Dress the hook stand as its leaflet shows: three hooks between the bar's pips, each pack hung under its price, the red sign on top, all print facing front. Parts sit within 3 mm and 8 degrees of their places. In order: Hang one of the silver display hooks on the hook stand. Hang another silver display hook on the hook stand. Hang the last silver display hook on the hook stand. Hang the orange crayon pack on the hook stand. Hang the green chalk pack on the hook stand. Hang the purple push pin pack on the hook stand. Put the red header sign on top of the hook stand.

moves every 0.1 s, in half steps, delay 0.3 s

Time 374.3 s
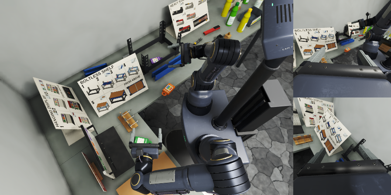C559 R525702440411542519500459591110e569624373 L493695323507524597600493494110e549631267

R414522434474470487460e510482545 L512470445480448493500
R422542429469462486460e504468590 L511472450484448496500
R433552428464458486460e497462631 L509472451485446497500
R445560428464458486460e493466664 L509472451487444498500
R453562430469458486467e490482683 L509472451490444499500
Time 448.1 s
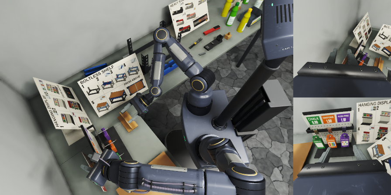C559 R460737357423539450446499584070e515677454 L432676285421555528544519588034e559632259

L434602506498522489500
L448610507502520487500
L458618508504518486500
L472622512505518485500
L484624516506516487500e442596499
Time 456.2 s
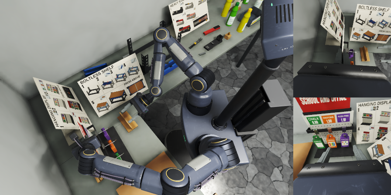C559 R460737357423539450446499584070e516677454 L417708318462570561584499554002e516661262

L503506498500500500510
L503502501500500500506
hold
hold
hold
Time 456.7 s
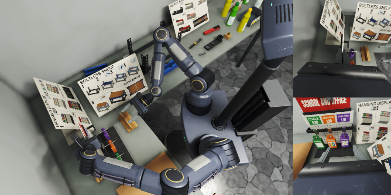C559 R460737357423539450446499584070e516677454 L417710318461569561584500554002e515661262

hold
L502500499
hold
hold
hold
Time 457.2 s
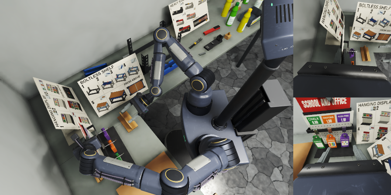C559 R460737357423539450446499584070e516677454 L417711318462570561584499554006e515662262

hold
L504498500500500500518
hold
hold
L502498499
hold
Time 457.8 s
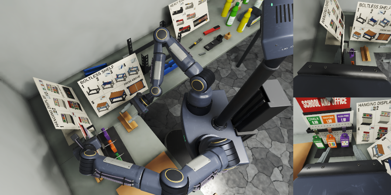C559 R460737357423539450446499584070e516677454 L417711318462570561584499554006e515662262

hold
hold
hold
L505484497
L508468493
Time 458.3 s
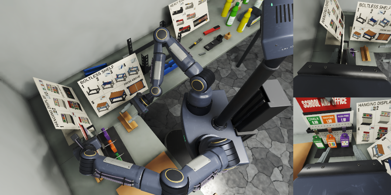C559 R460737357423539450446499584070e516677454 L417711318462570561584499554024e515662262

L514452492
L522446494500500500536
L544450509500502500500
L572464525500504500500
L592478532
L599486531500500500500e571450480
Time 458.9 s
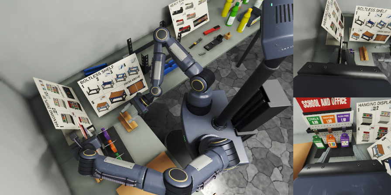C559 R460737357423539450446499584070e516677454 L419702317461570561584499554024e518657261

L589492527500498500500e565458485
L572494521e553468492
L549494513
L535494508502500499500
L518496503
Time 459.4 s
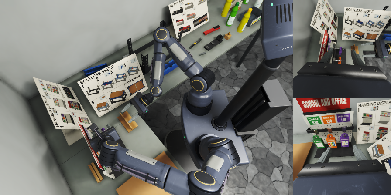C559 R460737357423539450446499584070e516677454 L439697323462570561585500553060e535644257

L509496499
L504498500
hold
hold
hold
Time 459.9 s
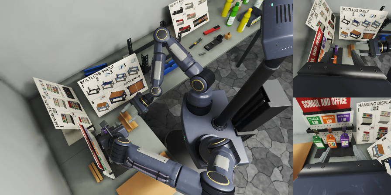C559 R460737357423539450446499584070e516677454 L449696326461569561584499554060e541640257

hold
L502500499
hold
hold
hold
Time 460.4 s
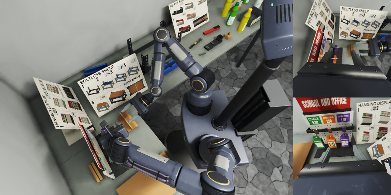C559 R460737357423539450446499584070e516677454 L449696326462569561584499554060e541640257

hold
hold
hold
hold
hold
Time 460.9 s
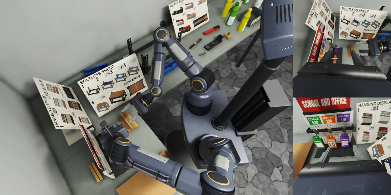C559 R460737357423539450446499584070e516677454 L449696326462569561584499554060e541640257

done
